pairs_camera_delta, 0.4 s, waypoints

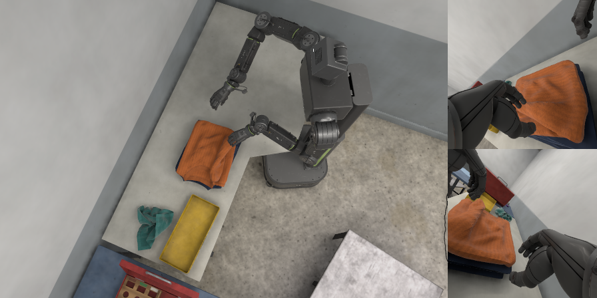R -28 -233 1992, -25 51 82, -69 51 -52, 37, tips 12 15 104, 18 64 105, 3 64 105, -10 64 102, -24 66 91. L 59 -52 1942, -18 34 92, 93 -24 27, 36, tips 13 -15 104, 17 -63 105, 3 -64 105, -11 -64 102, -23 -66 91. Base. Camera 2825, -3 -28 -96

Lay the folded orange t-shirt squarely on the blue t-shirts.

R: position x=+0 y=+0 z=+0 grip=+1 thumb thumb_x=+0 thumb_y=+0 thumb_z=+0 index index_x=+0 index_y=+0 index_z=+0 middle middle_x=+0 middle_y=+0 middle_z=+0 ring ring_x=+0 ring_y=-1 ring_z=+0 little little_x=+0 little_y=+0 little_z=+0 | L: position x=-44 y=+153 z=-39 rotation rx=+0.7 ry=+6.8 rz=+14.1 grip=+1 thumb thumb_x=+0 thumb_y=+0 thumb_z=+0 middle middle_x=+0 middle_y=+0 middle_z=+0 ring ring_x=+0 ring_y=+0 ring_z=+0 little little_x=+0 little_y=+0 little_z=+0
